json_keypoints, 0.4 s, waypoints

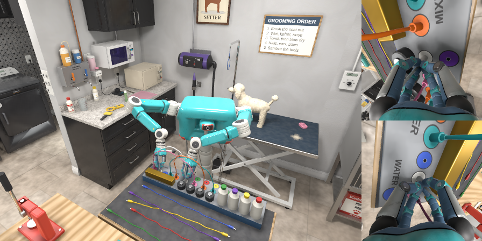R 466 -263 988, 44 2 -90, 67 -68 31, 0, tips 0 -3 121, 10 0 123, 0 10 123, -6 0 123. L 525 -77 989, 39 -19 -90, -89 -33 -32, 1, tips 0 4 122, 10 0 123, 0 -10 124, -6 0 123. Base. Camera 1495 82 1923, -86 -17 -48, -19 98 -1
{"right": {"points": [413.6, -265.6, 1096.0, 459.7, -256.0, 985.2, 473.1, -269.6, 991.4], "thumb": [0.0, -3.4, 121.4], "index": [10.1, 0.0, 123.4], "middle": [0.0, 10.0, 123.2], "ring": [-6.0, 0.0, 123.1]}, "left": {"points": [478.6, -53.8, 1097.4, 516.1, -80.3, 986.1, 534.5, -73.6, 992.6], "thumb": [0.0, 4.0, 122.2], "index": [9.9, 0.0, 123.2], "middle": [0.0, -10.0, 123.6], "ring": [-6.0, 0.0, 123.3]}, "base": [0.0, 0.0, 0.000]}

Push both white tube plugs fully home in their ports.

{"right": {"points": [414.1, -264.9, 1096.1, 460.0, -255.3, 985.2, 473.4, -268.8, 991.4], "thumb": [0.0, -14.5, 120.8], "index": [12.6, 0.0, 120.0], "middle": [0.0, 12.6, 119.7], "ring": [-11.5, 0.0, 119.6]}, "left": {"points": [479.9, -54.0, 1097.0, 514.6, -81.3, 984.7, 538.0, -72.7, 992.9], "thumb": [0.0, 17.5, 121.6], "index": [16.9, 0.0, 120.7], "middle": [0.0, -17.0, 121.1], "ring": [-16.5, 0.0, 120.8]}}
